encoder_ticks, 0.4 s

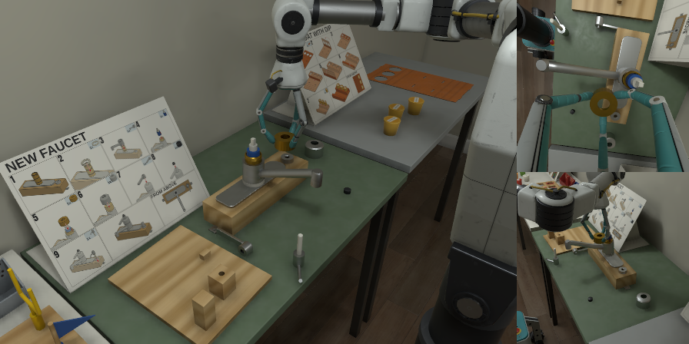R joints 72 52 -74 95 -101 92 -118, 519 -225 197, 0 0 -100, 94 -34 0, 45, tips 0 -28 197, 26 15 198, -24 15 198. Torso joints 447. Base. Camera -18 521 718, 53 -64 -56, -77 -64 0
2870,2635,1202,3135,896,3097,707,45,0,-28,197,26,15,198,-24,15,198,447,0,0,2048

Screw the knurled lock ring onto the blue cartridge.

2932,2524,1198,3005,904,3136,467,30,0,10,183,-24,-15,172,24,-13,173,447,0,0,2048
